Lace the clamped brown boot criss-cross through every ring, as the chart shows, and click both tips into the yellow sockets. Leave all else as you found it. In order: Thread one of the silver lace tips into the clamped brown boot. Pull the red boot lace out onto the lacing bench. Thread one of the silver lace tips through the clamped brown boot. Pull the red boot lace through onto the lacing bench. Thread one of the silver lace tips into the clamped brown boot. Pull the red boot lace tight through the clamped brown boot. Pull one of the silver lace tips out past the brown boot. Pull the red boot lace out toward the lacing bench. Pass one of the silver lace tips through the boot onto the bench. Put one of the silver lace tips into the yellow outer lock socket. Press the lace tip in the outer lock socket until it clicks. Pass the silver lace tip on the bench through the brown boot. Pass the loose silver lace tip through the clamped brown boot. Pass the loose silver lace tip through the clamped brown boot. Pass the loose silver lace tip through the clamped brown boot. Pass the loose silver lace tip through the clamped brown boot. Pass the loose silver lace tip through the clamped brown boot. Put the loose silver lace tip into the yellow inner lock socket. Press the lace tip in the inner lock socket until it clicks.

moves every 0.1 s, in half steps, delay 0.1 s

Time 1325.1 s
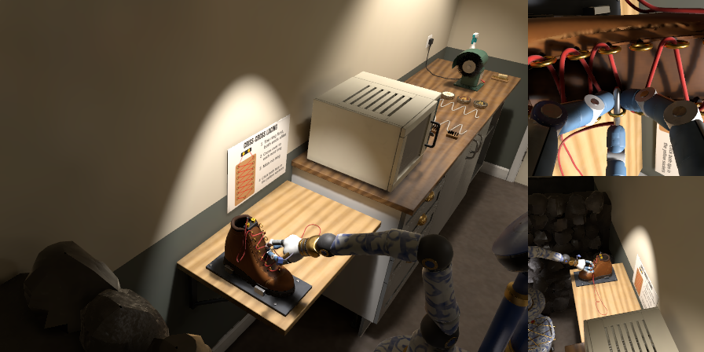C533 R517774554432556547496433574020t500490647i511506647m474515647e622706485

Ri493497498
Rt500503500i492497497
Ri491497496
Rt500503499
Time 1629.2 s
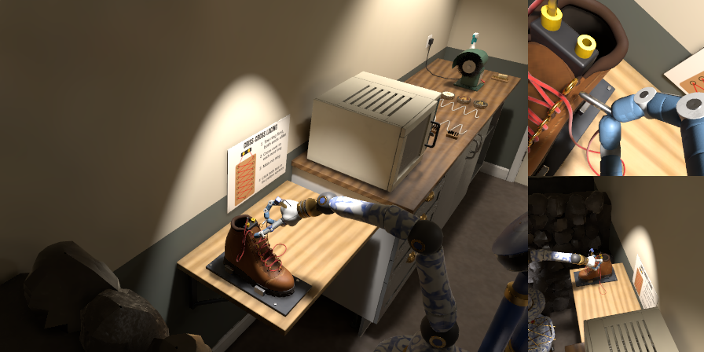C533 R510754572422555530536499593061t500402635i509500630m492499630e621708502

R500500500
hold
R498500499
R497500495
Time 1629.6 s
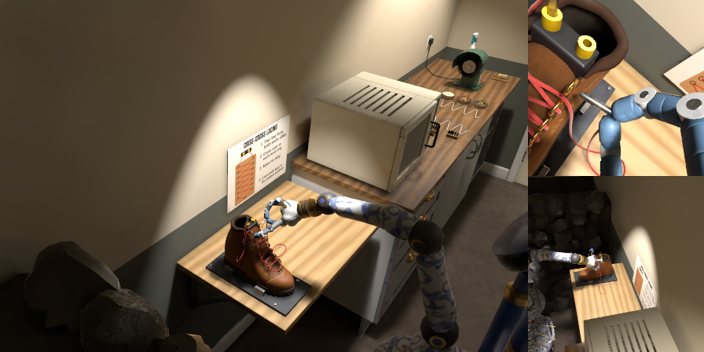C533 R510754572422555530536499593061t500402635i509500630m492499630e621708502

R496500493
R496500493
R494500493
R494498491
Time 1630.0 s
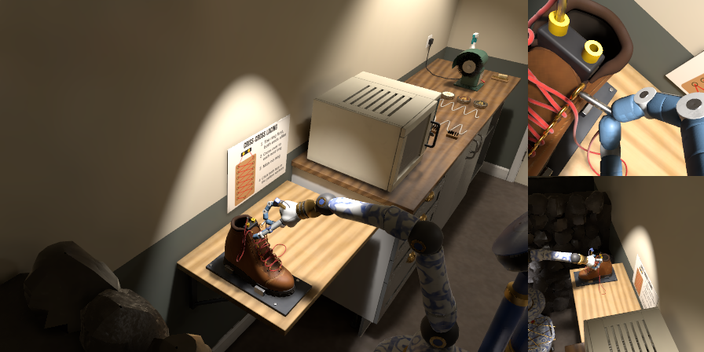C533 R509754571422555530536499593061t500402635i509500630m492499630e621708502

R496498491
R496498491
R496498493
R496498493
